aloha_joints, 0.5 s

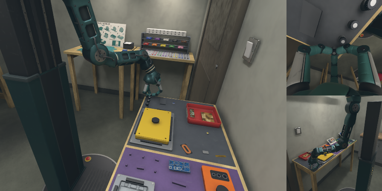R joints -53 8 80 -34 -65 -119, 356 271 851, 0 0 -100, -100 -1 0, 12, tips 0 -15 136, 12 7 136, -11 7 136. Torso joints 829. Base. Camera 456 -562 1305, -15 87 -48, 98 20 6
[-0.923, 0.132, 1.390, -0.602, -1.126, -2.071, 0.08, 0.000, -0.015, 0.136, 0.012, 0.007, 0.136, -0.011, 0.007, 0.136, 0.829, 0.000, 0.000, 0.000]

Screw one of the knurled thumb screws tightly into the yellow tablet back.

[-0.918, 0.117, 1.484, -0.583, -1.191, -2.120, 0.00, 0.000, -0.008, 0.132, 0.003, 0.002, 0.129, -0.002, 0.001, 0.129, 0.829, 0.000, 0.000, 0.000]
